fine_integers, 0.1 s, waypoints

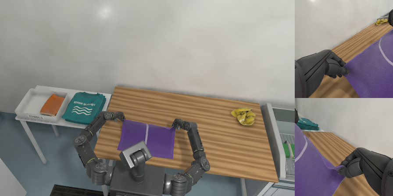R 673 -196 136, 2 41 -91, 93 33 17, 0, tips 12 30 105, 18 43 106, 3 40 106, -11 38 102, -23 40 92. L 669 200 135, 2 -41 -91, -93 34 -17, 0, tips 13 -35 106, 18 -46 106, 4 -44 107, -10 -38 102, -23 -40 92. Base. Camera -510 -106 1651, 69 7 -72, 14 -99 3
67277,-19574,13618,-16140,-23843,-5280,0,1213,3012,10506,1777,4277,10570,307,4011,10605,-1068,3838,10218,-2272,3973,9218,66945,20008,13474,16110,-23812,5250,0,1318,-3492,10574,1840,-4553,10647,437,-4441,10736,-1041,-3799,10228,-2284,-4000,9200,0,0,0

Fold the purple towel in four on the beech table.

67042,-19654,13794,-16155,-23840,-5333,0,1671,6487,8686,1568,2293,9572,453,2921,9975,-1071,3872,10222,-2274,4050,9215,66691,20023,13726,16084,-23825,5284,0,1713,-7217,8567,1572,-2324,9572,407,-3024,9979,-1053,-3835,10195,-2270,-4048,9198,1293,-51,2
